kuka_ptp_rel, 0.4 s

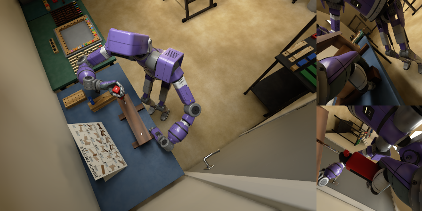R joints 73 49 -42 126 -38 50 39, 351 21 1212, 35 93 -4, -93 36 3, 0, tips 13 41 119, 20 54 121, 3 47 122, -12 51 121. L joints 47 51 -34 80 105 -88 -116, 398 250 822, 9 -28 -96, 50 84 -20, 38, tips 14 -20 124, 18 -73 125, 4 -74 125, -12 -75 121. Torso joints 463. Base. Camera 578 470 2111, -29 -23 -93, -49 87 -6

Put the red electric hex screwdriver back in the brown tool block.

R: PTP_REL {A1 0.60, A2 -0.35, A3 0.20, A4 -0.50, A5 0.68, A6 0.88, A7 0.12}
R: SET_thumb({thumb_x -0.9, thumb_y -3.3, thumb_z 2.8})
R: SET_index({index_x 0.3, index_y 1.0, index_z 0.6})
R: SET_middle({middle_x -0.3, middle_y 1.3, middle_z 0.6})
L: PTP_REL {A1 0.06, A2 -0.09, A3 -0.03, A4 -0.01, A5 -0.06, A6 -0.02, A7 0.10}
L: GRIP(23.2)
